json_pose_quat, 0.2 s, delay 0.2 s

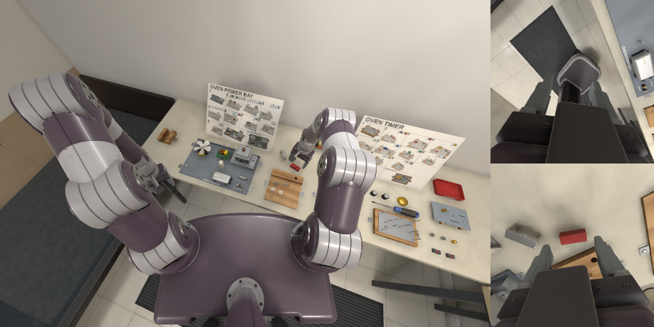R 501 -289 68, 0 0 -100, -62 -78 0, 72. L 312 330 207, 0 1 -100, 47 -88 -1, 62. Base. Camera 21 -11 908, 49 0 -87, -1 -100 -1
{"right": {"position": [0.501, -0.289, 0.068], "rotation": [0.001, -0.944, 0.330, -0.002], "gripper": 0.072}, "left": {"position": [0.312, 0.330, 0.207], "rotation": [0.003, -0.970, -0.242, -0.001], "gripper": 0.062}, "base": [0.000, 0.000, 0.000]}

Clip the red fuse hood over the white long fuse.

{"right": {"position": [0.500, -0.290, 0.053]}}
